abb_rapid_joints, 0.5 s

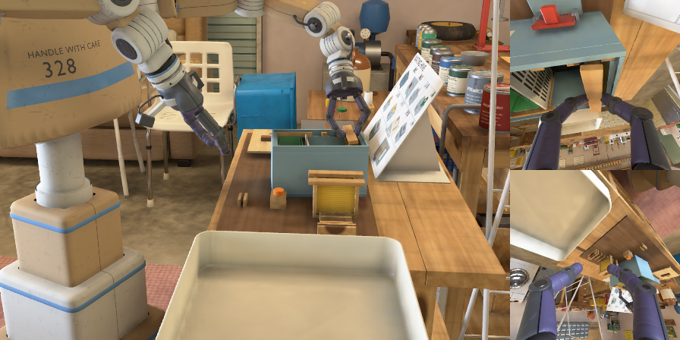R joints 111 27 -104 98 -50 10 16, 475 -72 265, 26 48 -84, -88 47 0, 37, tips 0 -27 146, 0 26 146. L joints 100 56 -121 60 -40 38 -44, 527 445 156, 37 -45 -82, 87 47 13, 17, tips 0 16 145, 0 -17 146. Torso joints 528. Base. Camera 1049 -941 608, -46 81 -35, 87 49 0
T_ROB_R: MoveAbsJ [111.1,27.3,-103.6,98.2,-50.3,10.0,16.0], vmax, fine, tool0;
T_ROB_R: g_MoveTo 36.8;
T_ROB_R: Set_thumb [0.0,-27.1,145.9];
T_ROB_R: Set_index [0.0,26.3,146.4];
T_ROB_L: MoveAbsJ [99.9,55.9,-121.1,60.0,-40.5,38.1,-43.9], vmax, fine, tool0;
T_ROB_L: g_MoveTo 16.7;
T_ROB_L: Set_thumb [0.0,16.5,145.4];
T_ROB_L: Set_index [0.0,-16.8,146.2];
Set_torso [528.0];
Set_base [0.0,0.0,0.0];

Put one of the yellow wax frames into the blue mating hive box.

T_ROB_R: MoveAbsJ [111.1,27.2,-103.6,98.1,-50.3,10.0,16.0], vmax, fine, tool0;
T_ROB_R: g_MoveTo 36.4;
T_ROB_R: Set_thumb [0.0,-26.2,145.4];
T_ROB_R: Set_index [0.0,26.1,146.5];
T_ROB_L: MoveAbsJ [97.7,55.7,-120.5,59.3,-38.8,37.8,-43.8], vmax, fine, tool0;
T_ROB_L: g_MoveTo 2.0;
T_ROB_L: Set_thumb [0.0,6.7,141.4];
T_ROB_L: Set_index [0.0,-0.9,140.0];
Set_base [0.0,-0.1,0.0];
